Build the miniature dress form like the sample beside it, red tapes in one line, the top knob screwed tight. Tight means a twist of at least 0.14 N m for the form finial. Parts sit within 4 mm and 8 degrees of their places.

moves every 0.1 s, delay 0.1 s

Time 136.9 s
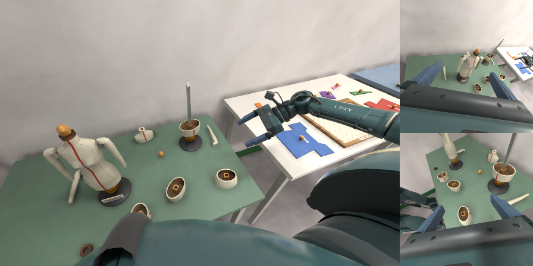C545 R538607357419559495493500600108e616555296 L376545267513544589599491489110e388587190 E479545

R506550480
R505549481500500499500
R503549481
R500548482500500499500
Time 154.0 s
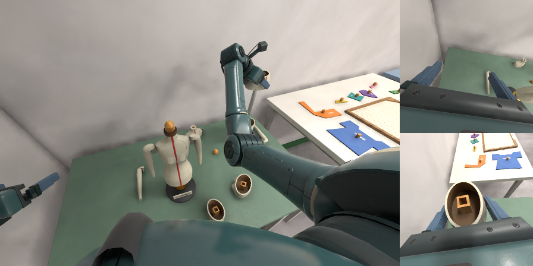C545 R561579407566562543554501416079e527582317 L387597300477557579596500528110e409606194 E479545

R500507500
R500517500
R499533501
R499546501500499500500
R499555501e507519486
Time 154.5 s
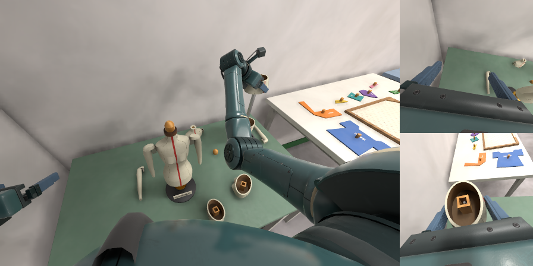C545 R561586407566562543553502415079e527585315 L387597300477557579596500528110e409606194 E479545

R499558501e508516488
R499560501e508514490
R499560501
R499557501
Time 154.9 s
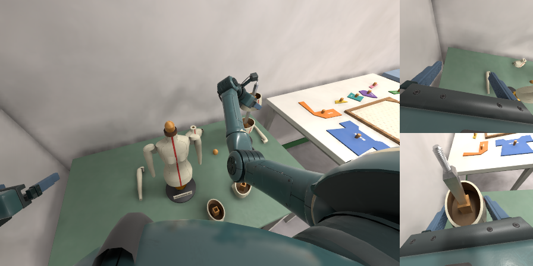C545 R560608408566562543554502416079e530592310 L387598300477557579596500528110e409606194 E479545

R499552501
R500539500
R500525500
R500512500
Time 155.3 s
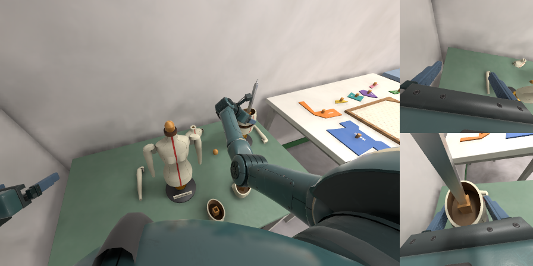C545 R560629408566562543554502416079e532594309 L387597300477557579596500528110e409606194 E479545

hold
hold
R500502501
R499504501
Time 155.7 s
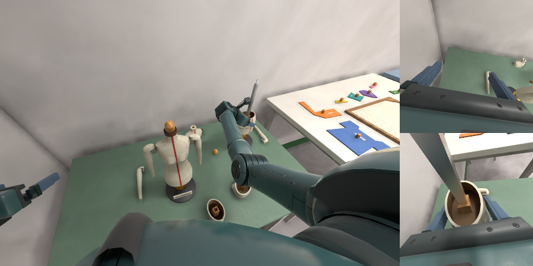C545 R560632408566562543554502416079e533594309 L387597300477557579596500528110e409606194 E479545

R499503502499500500500
R500501501499500500525
hold
R500501500
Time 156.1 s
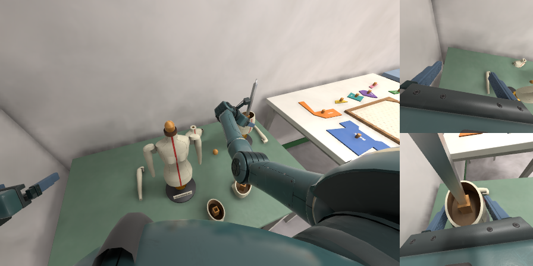C545 R560633409566562543554501416084e533593311 L387597300477557579596500528110e409606194 E479545

hold
hold
hold
R499499500
R495495497
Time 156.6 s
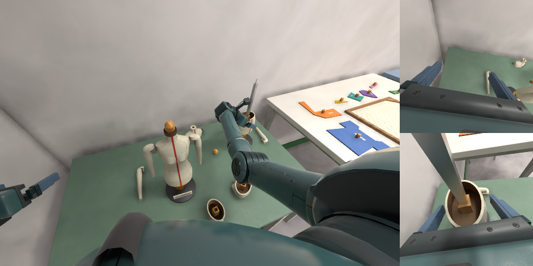C545 R560634409566562542554501416104e533593311 L387597300477557579596500528110e409606194 E479545

R489490493
R481484488
R476479484e486509484
R476480478500498500500e487514477
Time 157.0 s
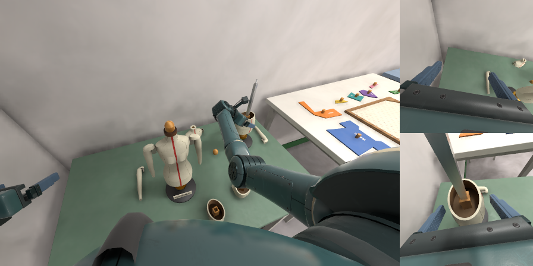C545 R555630406566562543554501416104e530594308 L387597300477557579596500528110e409606194 E479545

R480486472500495500500
R488499463500490500500
R495509458499487500500e504532446
R500509470499490500500e518524464
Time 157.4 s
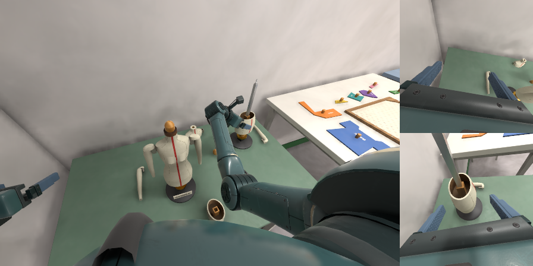C545 R547624394562562548560501420104e525603294 L387597300477557579596500528110e409606194 E479545

R501503489e527513490
Re531506506
R501501501e532503510
R501501499500500500486e533500510
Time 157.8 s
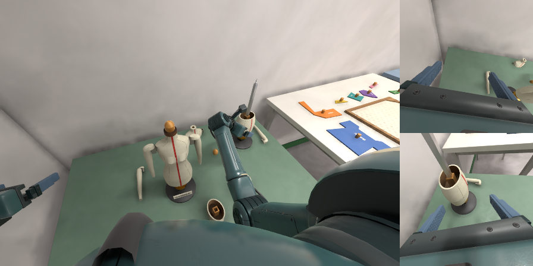C545 R547626387557562553567501426104e534610286 L387597300477557579596500528110e409606194 E479545

R501505485500495500500e532507492
R500510465499488500500e532516463
R497513449499482500500e533519442
R496512445499480500500e536514436
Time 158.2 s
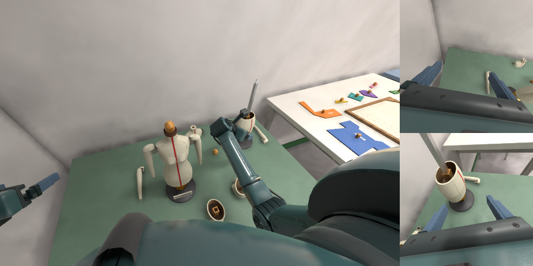C545 R547628380553562557573500432090e548613282 L387598300477557578596500528110e409606194 E479545

R495512445499480500500e538506437
R495511445499480500500e541498438
R492509444500479500500e543490439
R490508444500478500500
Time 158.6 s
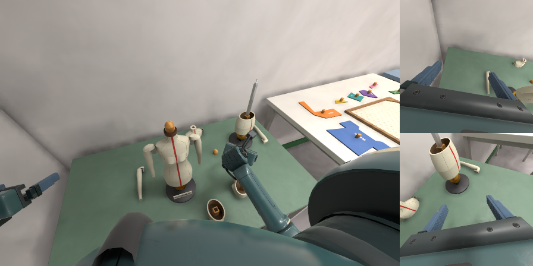C545 R546633360537563568588500452090e564616256 L387598300477557579596500528110e409606194 E479545

R487508444499477500500
R484507444499477500500
R481506444499477500500
R478505445499477500500
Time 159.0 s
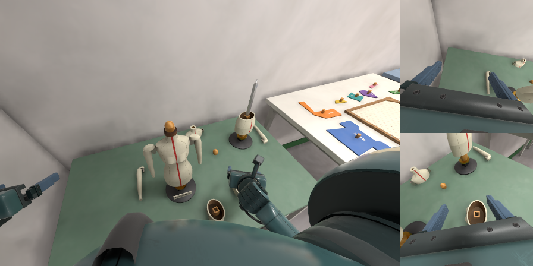C545 R540636334511563577599499487090e582607233 L387598300477557579596500528110e409606194 E479545

R475505446499477500500
R476504455499480501500
R486502475499489501500
R495501493
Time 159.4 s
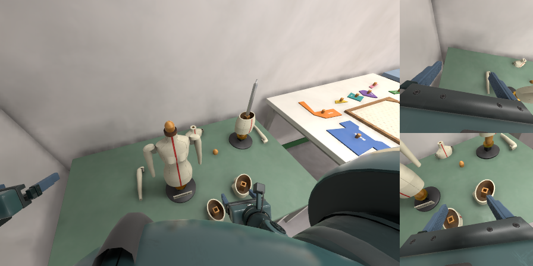C545 R530638312486564576598499519090e595593222 L387598300477557579596500528110e409606194 E479545

R500501500500499500500
hold
hold
hold
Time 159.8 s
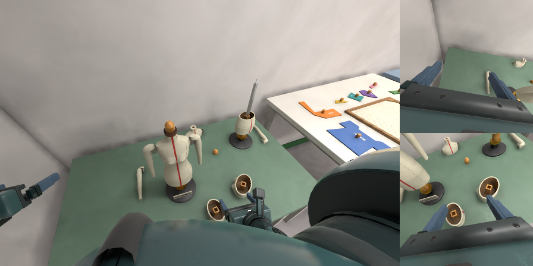C545 R529638310483564575597499523090e597592221 L387598300477557579596500528110e409606194 E479545

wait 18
R494505498500495500500
R486512494500487500500
R478520489500476500500
R475524483499469501500
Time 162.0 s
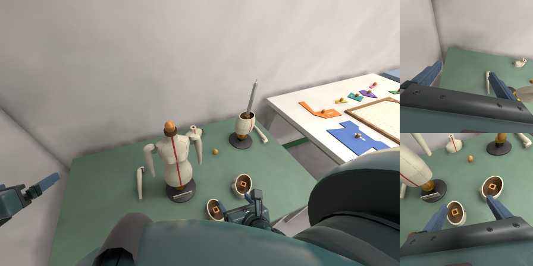C545 R527641309477564573595499530090e599591224 L387598300477557579596500528110e409606194 E479545

R481522483499472501500
R488516486499481500500
R493508492500490500500
R497503496
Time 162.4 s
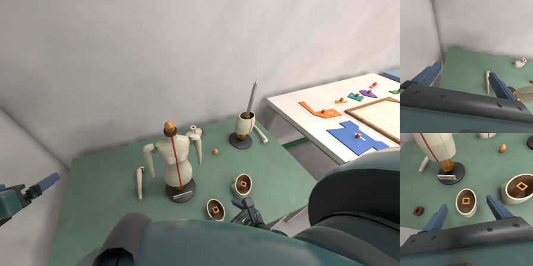C545 R519649303452564560578500562090e608588237 L387598300477557579596500528110e409606194 E479545

hold
hold
R498505503
R496510506
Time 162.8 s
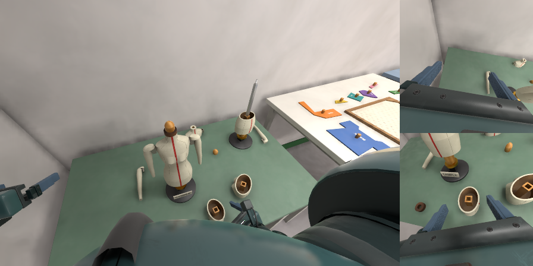C545 R518650302450564559576500565090e609588238 L387598300477557579596500528110e409606194 E479545

R493516510
R492520511
R491522512
R492522511
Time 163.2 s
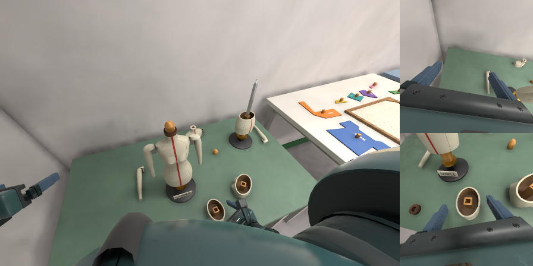C545 R515656305451564559576500565090e605593241 L387598300477557579596500528110e409606194 E479545

R493519509499499500500
R495514507
R497507505
hold
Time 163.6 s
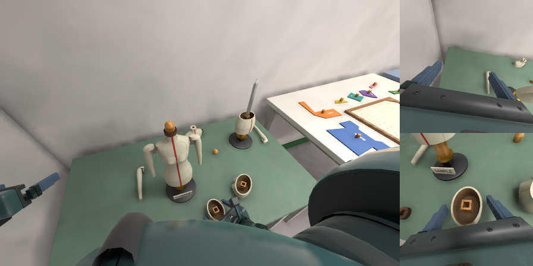C545 R513664310450565558576500565090e601598244 L387598300477557579596500528110e409606194 E479545

hold
R500500499500500500464
hold
R500500500
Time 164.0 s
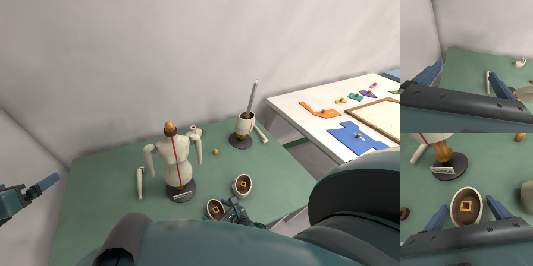C545 R512664310450565558576500565085e600599245 L387598300477557579596500528110e409606194 E479545

hold
hold
hold
hold
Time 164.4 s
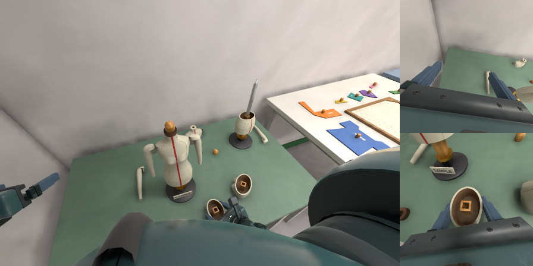C545 R512664310450564558576500565064e600599245 L387598300477557579596500528110e409606194 E479545

hold
Re502499505
Re506498515
Re509496523
Re510495528
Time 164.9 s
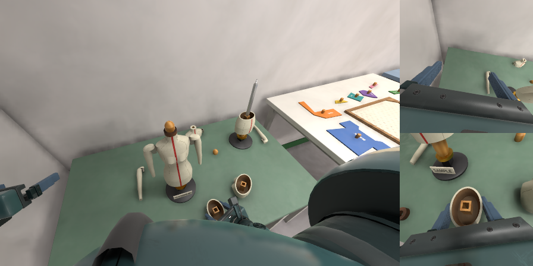C545 R512664310450564558576500565063e601598247 L387598300477557579596500528110e409606194 E479545

Re508494529
R501500500e507494530
Re506494530
Re504494531
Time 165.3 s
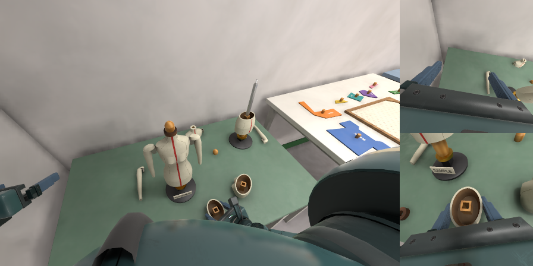C545 R512664310450564558576500565063e604596259 L387598300477557579596500528110e409606194 E479545

R500499501e502493528
R501493501500500500500e503493518
R501485501501502499500e504494508
R503474503503506496500
